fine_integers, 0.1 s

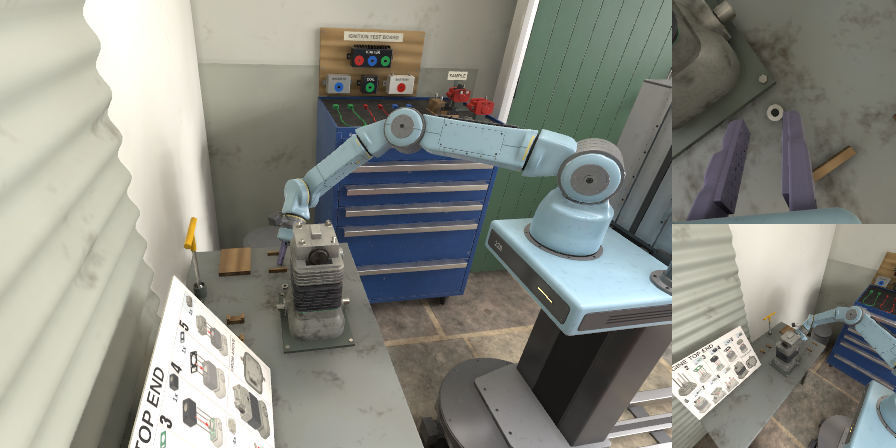R 699 -189 68, 33 65 -69, 90 -45 1, 26. Camera 746 663 691, -18 -84 -51, -98 18 5
69873,-18916,6838,-21715,-13499,-9440,2620

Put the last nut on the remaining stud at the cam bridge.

69807,-18827,5024,-21124,-14210,-8950,2620
